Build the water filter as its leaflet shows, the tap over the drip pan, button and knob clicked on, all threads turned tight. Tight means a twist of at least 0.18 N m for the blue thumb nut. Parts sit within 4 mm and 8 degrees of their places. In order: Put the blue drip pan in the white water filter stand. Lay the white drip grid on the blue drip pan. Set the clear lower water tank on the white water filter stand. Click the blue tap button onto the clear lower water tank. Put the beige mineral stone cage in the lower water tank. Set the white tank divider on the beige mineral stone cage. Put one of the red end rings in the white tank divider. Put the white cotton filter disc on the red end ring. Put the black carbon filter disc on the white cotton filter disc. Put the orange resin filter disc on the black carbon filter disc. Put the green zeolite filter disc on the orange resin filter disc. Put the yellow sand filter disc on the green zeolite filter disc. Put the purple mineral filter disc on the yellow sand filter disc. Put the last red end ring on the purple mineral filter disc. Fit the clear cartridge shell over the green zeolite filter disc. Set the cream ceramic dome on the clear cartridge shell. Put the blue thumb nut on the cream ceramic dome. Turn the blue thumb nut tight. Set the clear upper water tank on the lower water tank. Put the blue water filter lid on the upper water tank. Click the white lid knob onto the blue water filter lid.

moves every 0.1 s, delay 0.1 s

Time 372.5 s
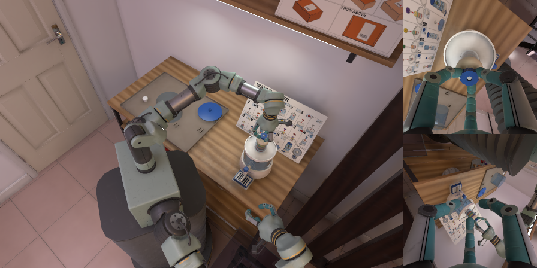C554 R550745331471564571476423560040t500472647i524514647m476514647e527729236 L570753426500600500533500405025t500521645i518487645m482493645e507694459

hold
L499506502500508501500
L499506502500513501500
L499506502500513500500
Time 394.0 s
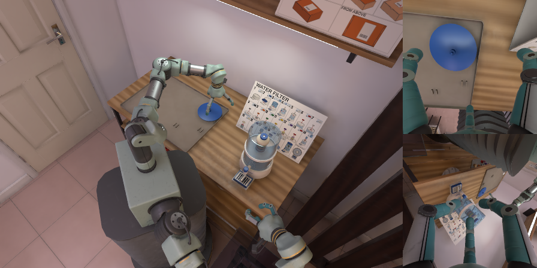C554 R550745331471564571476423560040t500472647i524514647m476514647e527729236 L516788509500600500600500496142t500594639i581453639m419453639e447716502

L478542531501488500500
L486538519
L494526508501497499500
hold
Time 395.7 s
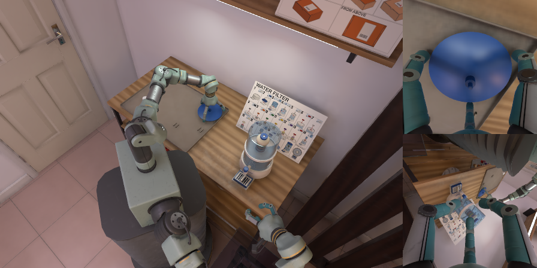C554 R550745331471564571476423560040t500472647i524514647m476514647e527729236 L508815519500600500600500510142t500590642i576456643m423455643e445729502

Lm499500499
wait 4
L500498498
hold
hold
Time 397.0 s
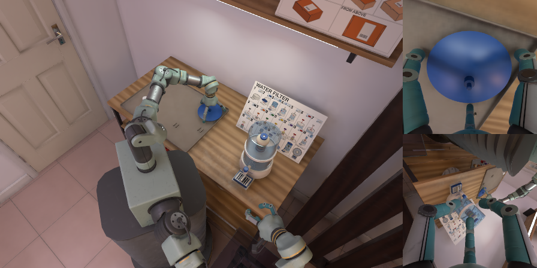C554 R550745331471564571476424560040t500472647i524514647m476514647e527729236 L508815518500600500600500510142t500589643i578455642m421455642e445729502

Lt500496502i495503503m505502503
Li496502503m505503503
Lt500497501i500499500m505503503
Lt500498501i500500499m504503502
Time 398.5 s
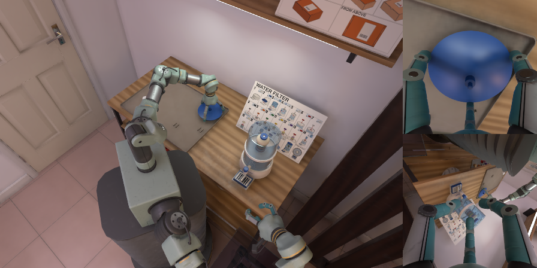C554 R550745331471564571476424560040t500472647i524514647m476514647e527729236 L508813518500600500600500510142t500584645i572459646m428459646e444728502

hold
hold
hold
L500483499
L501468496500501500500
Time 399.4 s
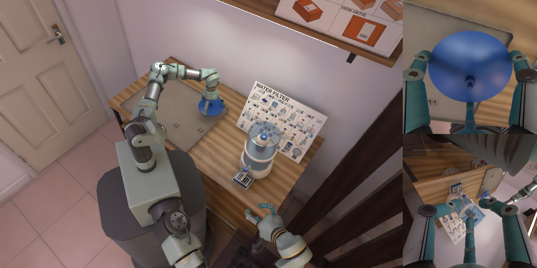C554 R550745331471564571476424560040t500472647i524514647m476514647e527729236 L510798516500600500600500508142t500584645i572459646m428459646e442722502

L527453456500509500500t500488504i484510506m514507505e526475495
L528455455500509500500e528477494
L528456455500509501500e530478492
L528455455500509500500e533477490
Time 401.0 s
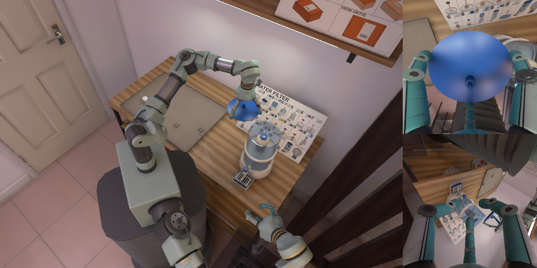C554 R550745331471564571476423560040t500472647i524514647m476514647e527730236 L549740458500600501594500467142t500584646i572459646m428460646e483689481

L526493457500509499500
L518503469500506499500
L509507485499504499500
L502505495
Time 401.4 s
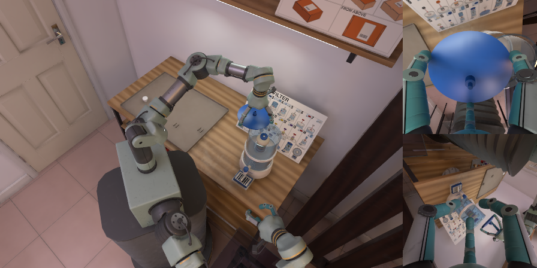C554 R550745331471564571476423560040t500472647i524514647m476514647e527730236 L559736442500600501590501457142t500584646i572459646m428460646e494685469

L499501500
Lt499487504i486510505
hold
hold
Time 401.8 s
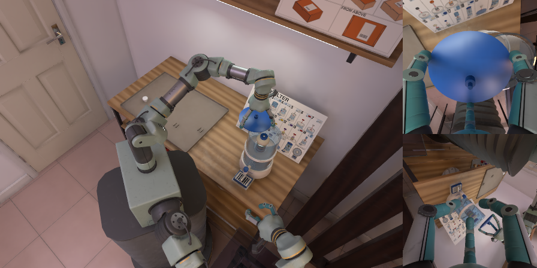C554 R550745331471564571476423560040t500472647i524514647m476514647e527730236 L560738441500600500589500455142t500584646i572459646m428460646e495686469

hold
hold
L498499502
hold
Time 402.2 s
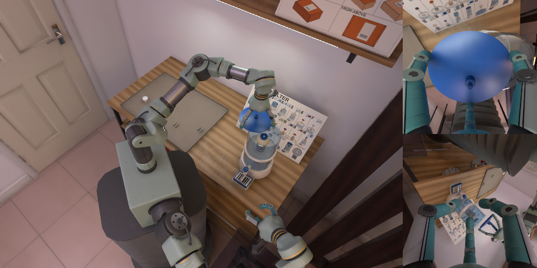C554 R550745331471564571476423560040t500472647i524514647m476514647e527730236 L560738441500600500589500455142t500584646i572459646m428460646e495687469

hold
hold
L505499489
L513500478501500500500
L521501465
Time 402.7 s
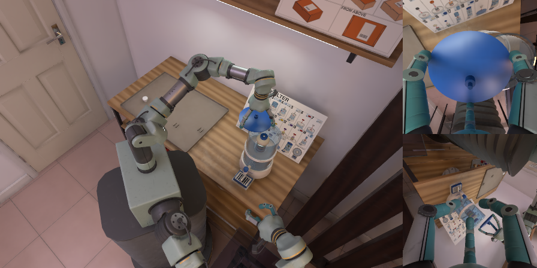C554 R550745331471564571476423560040t500472647i524514647m476514647e527730236 L560738441500600500590500456142t500584646i572459646m428460646e496687469

L525502460
L521505465
L514507476
L506507489
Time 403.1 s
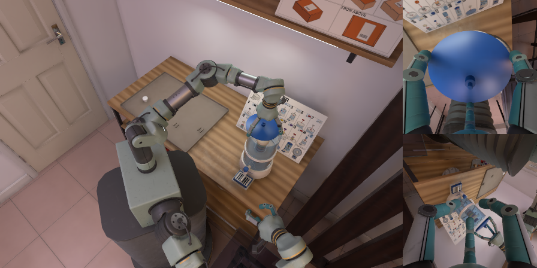C554 R550745331471564571476423560040t500472647i524514647m476514647e527730236 L568739429500600501589501455142t500584646i572459646m428460646e504687458

L501505497
L499504500
L498504500
L498504500
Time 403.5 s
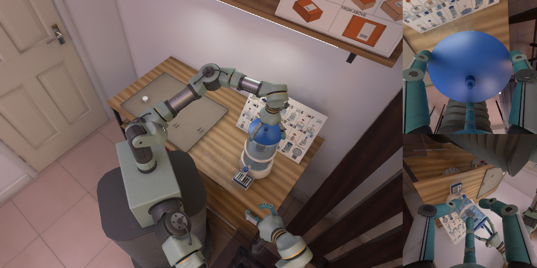C554 R550745331471564571476423560040t500472647i524514647m476514647e527730236 L570742426500600501590500455142t500584646i572459646m428460646e506689456

L498504500
L498503500
L498503501t499486504i487510505
L498504501
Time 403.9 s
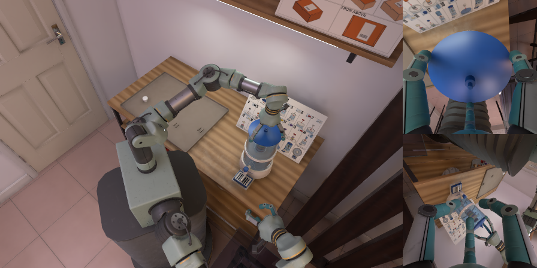C554 R550745331471564571476423560040t500472647i524514647m476514647e527730236 L570743425500600501589500455142t500584646i572459646m428460646e507690456

L498506501
hold
hold
hold
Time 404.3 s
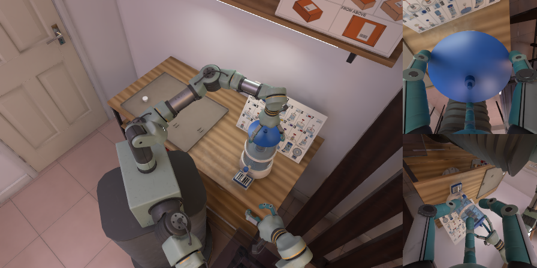C554 R550745331471564571476423560040t500472647i524514647m476514647e527730236 L570745426500600501590500455142t500583646i573459646m428459646e507691457

Lt499490503i489507504m509506504
Lt500497501i496502501m503502501
Lt500501500i501500500m499500500
Lt500502499i502499499m498499499
Lt500503498i503499498m497498499
Lt500504498i503498497m497498498
Lt500511493i510494492m490494493
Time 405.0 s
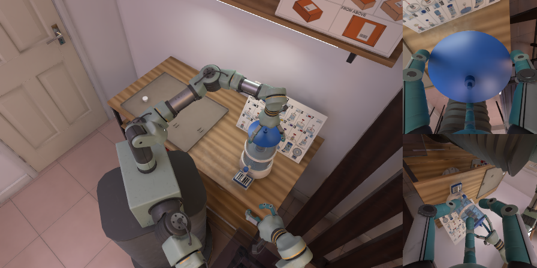C554 R550745331471564571476423560040t500472647i524514647m476514647e527730236 L570746426500600501590500455142t500586644i575458644m425457645e507691457

Lt500512492i510493492m489494491
Li508495494m491495493
Lm496497496
Lt500501499i501499499
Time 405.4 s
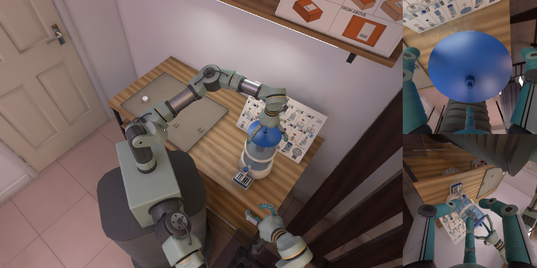C554 R550745331471564571476423560040t500472647i524514647m476514647e527730236 L570746426500600501590500455142t500598636i585451637m415452637e507691457

hold
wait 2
L497484501t500495503i496502503m504502503
L493469504t500488508i489506508m510506508
L480460514t500488508i489506508m510506508
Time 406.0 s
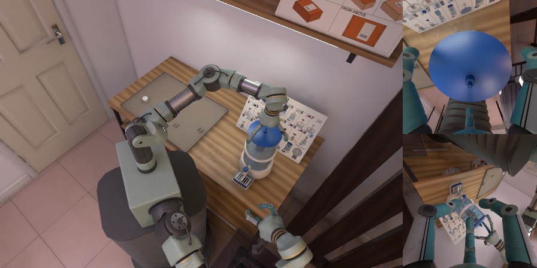C554 R550745331471564571476423560040t500472647i524514647m476514647e527730236 L570744426500600501589500455142t500596637i584452637m416451637e507691457

L464463525t500490506i490506507m510506507
L451475535t500492505i491505505m510506505
L443487540t500493503i491505503m510506503
L441500542t500494502i492505502m509505502
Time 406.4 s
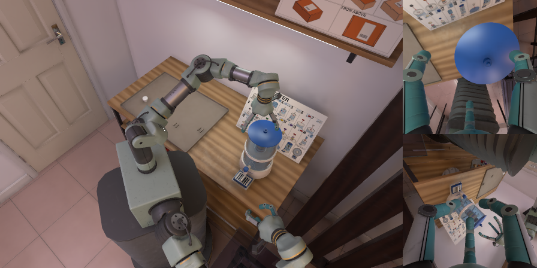C554 R550745331471564571476423560040t500472647i524514647m476514647e527730236 L559733433501600501590500455142t500583646i571459646m429459646e498683463

L441509542500499500500t500493500i489507500m512507500
L442516541t500494500i490506500m510506500
L443520540t500492500i490506500m510506500
L443523540t500491500i490506500m510506500
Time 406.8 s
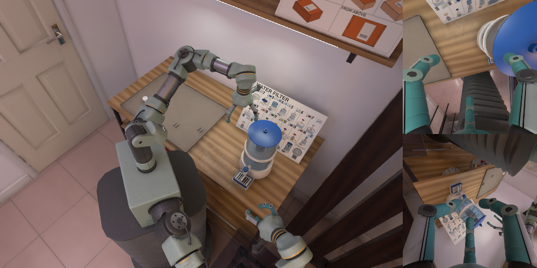C554 R550745331471564571476423560040t500472647i524514647m476514647e527730236 L540736447501600501590499456123t500575647i559466647m442467647e481684480

L444524540t500491500i490506500m510506500
L443524540t500492500i490506500m510506500
L444524540t500492500i490506500m510506500
L444523540500499501500t500491500i490506500m510506500
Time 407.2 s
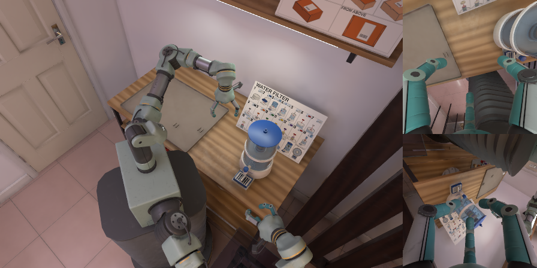C554 R550745331471564571476423560040t500472647i524514647m476514647e527730236 L522744460501600501590499456099t500564647i547473647m453473647e462691492

L444523540t500491500i490506500m510506500
L444523539t500490500i490506500m510506500
L443524539t500490500i489506500m510506500
L444523539t500491500i490505500m509505500
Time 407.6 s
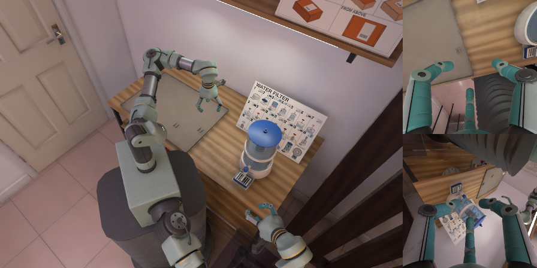C554 R550745331471564571476423560040t500472647i524514647m476514647e527730236 L503752473501600501590500457073t500552647i536480647m465480647e441700500

L444523539t500489500i495503500m505502500
L444523539t500488500i497502500m503502500
L444524539t500488500
L444524539500499501500t500498499i496502499m504503499
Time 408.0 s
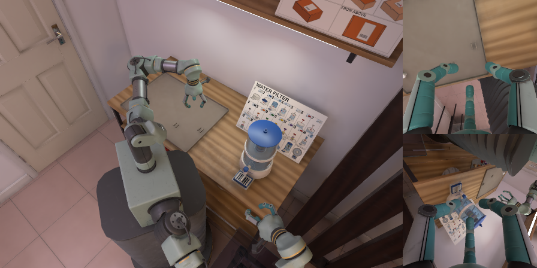C554 R550745331471564571476423560040t500472647i524514647m476514647e527730236 L485760486501600501590500457054t500539647i529484647m471483647e419713501

L444524539t500496498i491505497m508505497
L444523539t500497499i498501499m502501499
L444523539t500492499i495503499m505502499
L444523539t500490498i492504497m508504497
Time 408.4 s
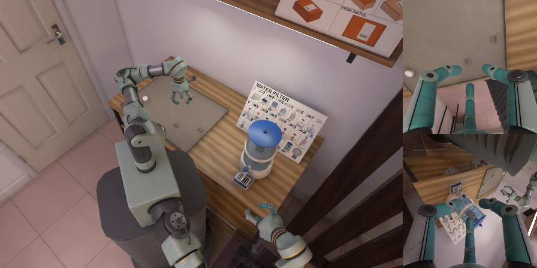C554 R550745331471564571476423560040t500472647i524514647m476514647e527730236 L466769499501600500591499458042t500533646i523487645m476487645e400727496

L444523539t500501501i503498501m498498501
L444523539t500503501i506496502m494496502
L444523539
L444523539e470500479
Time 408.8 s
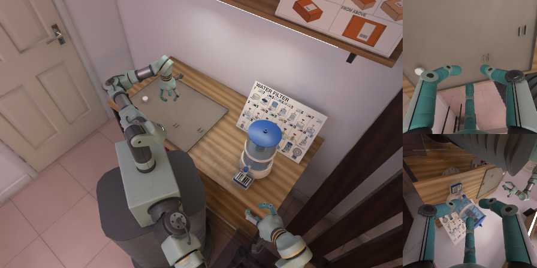C554 R550745331471564571476423560040t500472647i524514647m476514647e527730236 L448777512501600500591500458043t500531646i525485646m475485646e386735488

L444523539e474498481
L444523539500499500500m499500500e480500484
L445523539i501500500e486503488
L445523539e491506491
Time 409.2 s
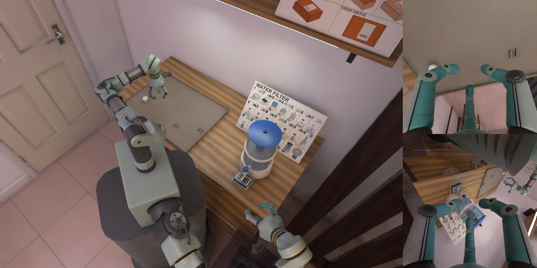C554 R550745331471564571476423560040t500472647i524514647m476514647e527730236 L429785525500600500591499458047t500532646i527484647m473484646e377735481

L445523539e495504495
L444523539e499503499
L446523537e502503501
L457524529e505506503
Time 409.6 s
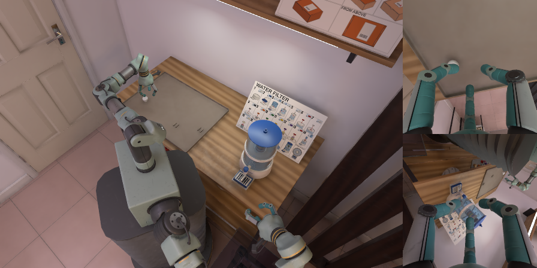C554 R550745331471564571476424560040t500472647i524514647m476514647e527730236 L411793539501600499591499458048t500532646i528484647m472484646e374737479

L471524519
L485517510501500501500
L494509504
hold
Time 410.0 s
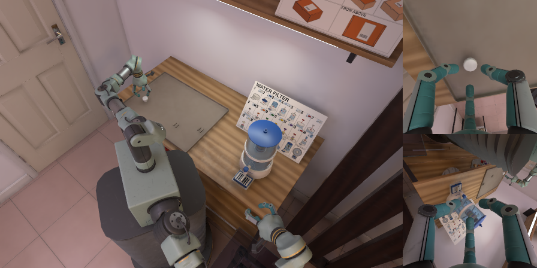C554 R550745332471564571476424560040t500472647i524514647m476514647e527730236 L401801545500600499591499459048t500532646i528484647m472484646e376739480

hold
hold
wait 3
L500498498
L501498497
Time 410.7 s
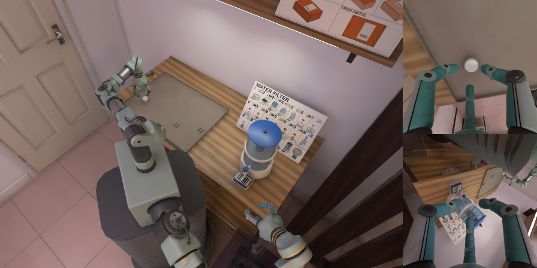C554 R550745332471564571476424560040t500472647i524514647m476514647e527730236 L401801545500600500591500459048t500532646i528484647m472484646e376739480

hold
L500498498
hold
hold
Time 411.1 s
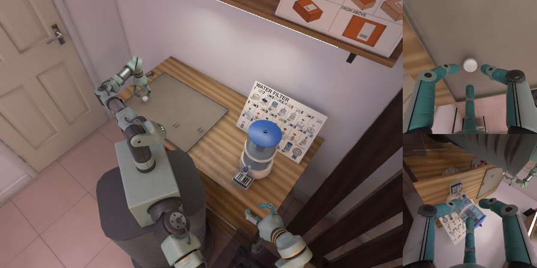C554 R550745331471564571476424560040t500472647i524514647m476514647e527730236 L402801545500600500591500458048t500532646i528484647m472484646e376739480

L500510499
L500521499
L500527499
L500524500e505515500
L499518500e503512498
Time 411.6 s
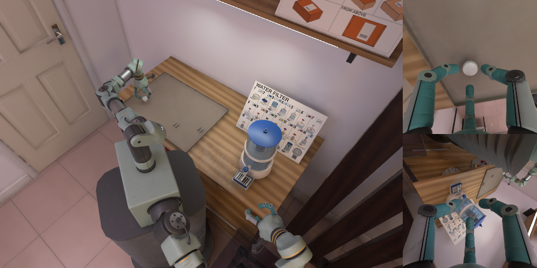C554 R550745331471564571476424560040t500472647i524514647m476514647e527730236 L402806545500600500591500459048t500532646i528484647m472484646e376741480

L499513499
L499507499
hold
L500500499
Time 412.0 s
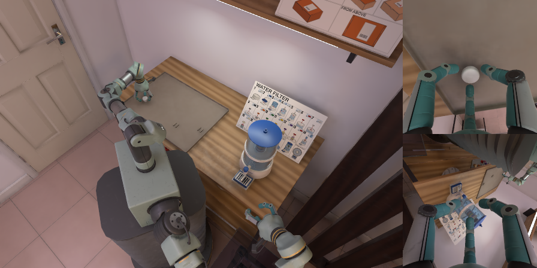C554 R550745332471564571476424560040t500472647i524514647m476514647e527730236 L402812545500600500591500459048t500532646i528484647m472484646e377744480

hold
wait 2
Lt500496500i495503500m504502500
hold
Lm504502500
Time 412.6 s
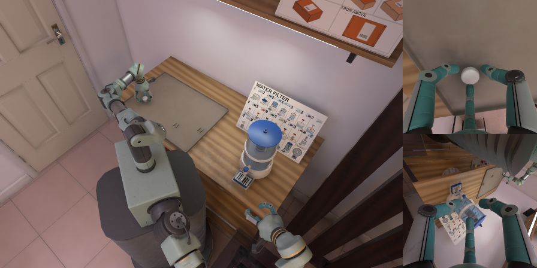C554 R550745331471564571476424560040t500472647i524514647m476514647e527730236 L402812545500600500591500459044t500530646i526485647m474485646e377745480

Lt500496500i495503500m504502500
Lt500496500i495503500m504502500
Lm504502500
Lt500496500i495503500m504503500
